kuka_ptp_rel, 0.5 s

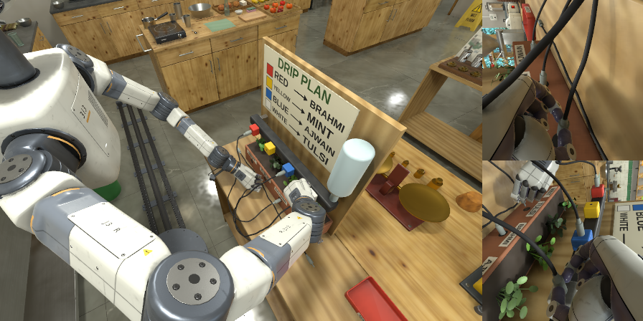R joints 93 55 -126 83 -13 28 35, 624 -271 243, 63 12 -77, -17 98 1, 2, tips 22 35 107, 18 59 108, 7 45 63, -10 43 55, -22 42 51. L joints 37 17 -81 74 -9 -23 1, 566 -39 46, 73 7 -68, -10 100 0, 3, tips 18 -33 107, 18 -57 109, 7 -45 63, -10 -43 56, -22 -42 51. Torso joints 924. Base. Camera 342 -554 885, 18 61 -77, 94 -34 -5

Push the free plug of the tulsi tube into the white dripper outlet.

R: GRIP(0.0)
L: PTP_REL {A1 1.62, A2 -0.85, A3 -0.52, A4 -2.85, A5 1.66, A6 1.82, A7 -0.31}
L: GRIP(0.4)
